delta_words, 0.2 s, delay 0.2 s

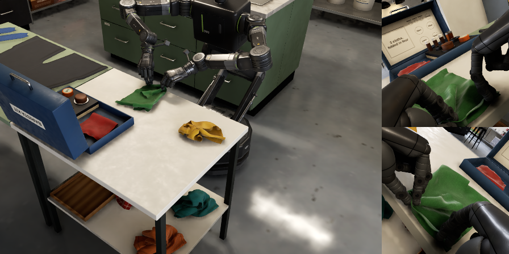R -174 1025 1707, 11 98 -16, -19 -14 -97, 24, tips 15 27 124, 24 67 126, 6 67 126, -10 40 66, -22 39 60. L -103 1017 1639, -49 87 2, 74 41 54, 0, tips 17 -40 125, 24 -51 126, 6 -51 126, -10 -43 55, -22 -42 51. Base. Camera 1044, 2 61 79, 100 -3 0

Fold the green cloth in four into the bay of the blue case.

R right 5 away 12 tipaway 0 close 1t500500500m500500500r500500499l500500500 L right 0t499488496i497508497m500505497r500500500l501501501 B500500500
